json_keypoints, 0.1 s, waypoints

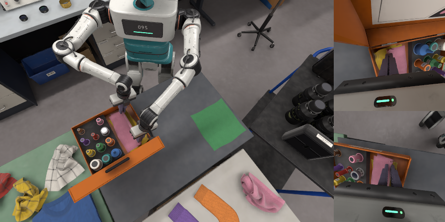R 489 -101 903, 15 -20 -97, -58 77 -25, 10. L 651 21 903, 18 -24 -95, 57 -76 30, 2. Base. Camera 864 147 1849, -39 1 -92, -8 100 5
{"right": {"points": [471.1, -77.3, 1019.5, 498.1, -112.5, 907.0, 480.8, -89.5, 899.6]}, "left": {"points": [629.1, 49.8, 1017.3, 657.1, 12.8, 906.1, 644.3, 29.8, 899.4]}, "base": [0.0, 0.0, 0.000]}

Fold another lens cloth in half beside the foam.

{"right": {"points": [466.7, -71.1, 1010.5, 490.8, -102.5, 896.4, 475.7, -82.5, 890.6]}, "left": {"points": [625.7, 53.7, 1010.2, 651.1, 20.8, 897.1, 638.3, 37.7, 891.4]}}
